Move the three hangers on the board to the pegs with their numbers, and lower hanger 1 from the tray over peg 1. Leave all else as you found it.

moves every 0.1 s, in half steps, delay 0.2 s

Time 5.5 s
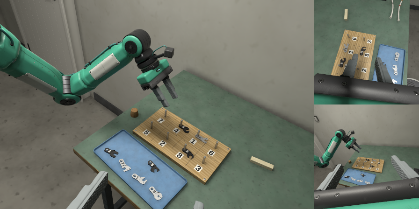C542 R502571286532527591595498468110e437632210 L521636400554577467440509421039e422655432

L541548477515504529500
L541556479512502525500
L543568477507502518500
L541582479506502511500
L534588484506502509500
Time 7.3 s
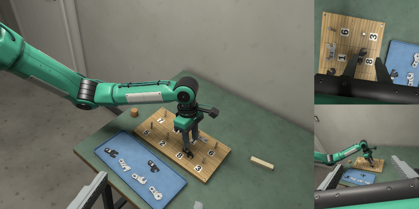C542 R502571286532527591595498468110e437632210 L542676390520596482434500425039e444649421

hold
L498512510500500500491
L497526518500498500500
L496540524
L496546524502498500500
L497550516
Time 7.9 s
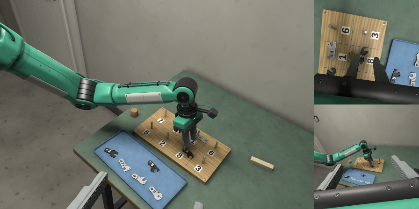C542 R502571286532527591595498468110e437632210 L542678392520596482435500424030e443650422

L497548506
L498544500
L498538498
L498528500
L498516500
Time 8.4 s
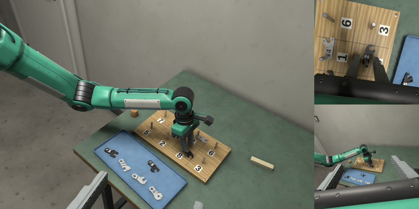C542 R502571286532527591595498468110e437632210 L542690395520597483435500424030e440652421

L498506500
hold
hold
L498496500500498500470
hold
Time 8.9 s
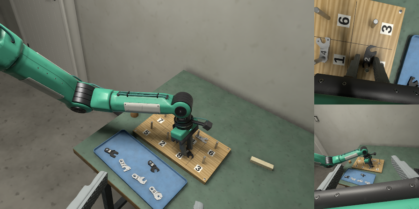C542 R502571286532527591595498468110e437632210 L542696395520597483435500424030e439652420

hold
hold
hold
hold
L498484500
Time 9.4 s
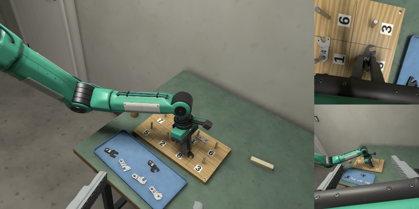C542 R502571286532527591595498468110e437632210 L542695395520597483436500423016e439653420

L498466500e508492510
L498452500
L498448502
L498448502
L493450505
L479460516498502498500
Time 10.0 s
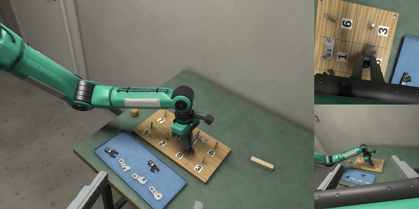C542 R502571286532527591595498468110e437632210 L542687395520596483436500423016e440651422

L460472531
L441486546496500497500
L429496554496500497500e432508548
L438512547496500497500e435506543
L457522535
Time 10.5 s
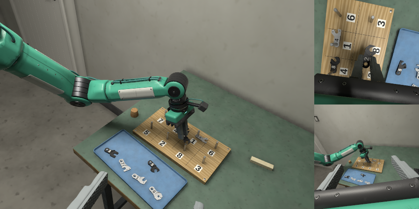C542 R502571286532527591595498468110e437632210 L534678401522596482436501423016e434652428

L479522516
L493516505
L498508500
hold
hold
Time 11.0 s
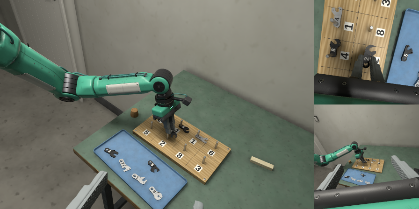C542 R502571286532527591595498468110e437632210 L525683409523595481436500423016e423653435

L496502499
L498508500
L498512500
L498512500
L498514500
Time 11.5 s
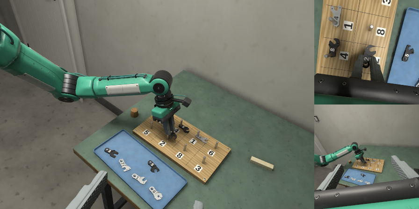C542 R502571286532527591595498468110e437632210 L525684409523595481436500423016e423653435

L498516500
hold
hold
hold
hold
